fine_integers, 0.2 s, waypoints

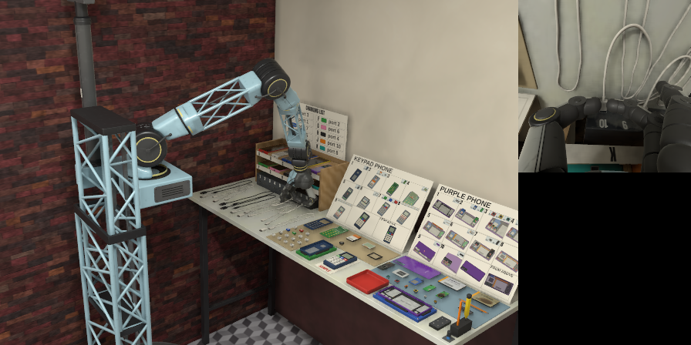R 810 24 32, 19 10 -98, -19 98 6, 7, tips 0 -17 159, 30 95 176, 0 13 161, -30 103 173. Camera -783 -1841 1063, 55 76 -34, 81 -58 1
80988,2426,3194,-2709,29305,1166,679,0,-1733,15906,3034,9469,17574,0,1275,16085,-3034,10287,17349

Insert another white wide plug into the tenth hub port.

81636,2460,3280,-2703,29271,1172,0,0,-57,14870,3034,9471,17570,0,-1224,14373,-3034,10766,17020
